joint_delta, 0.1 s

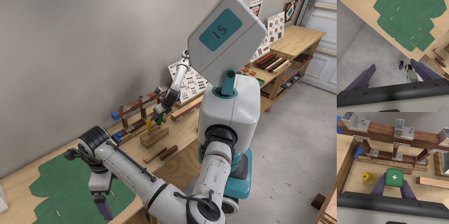R joints 95 36 -111 126 -124 89 -58, 443 -182 167, 44 -23 -87, -46 -89 0, 42. L joints 4 110 13 105 114 -101 38, 346 455 383, 0 0 -100, 33 -94 0, 128. Torso joints 382. Base. Camera 63 718 1020, 25 -72 -64, -95 -32 -1

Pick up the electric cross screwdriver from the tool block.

R550506520514558513487490 L501500500500500499500500 B500500500
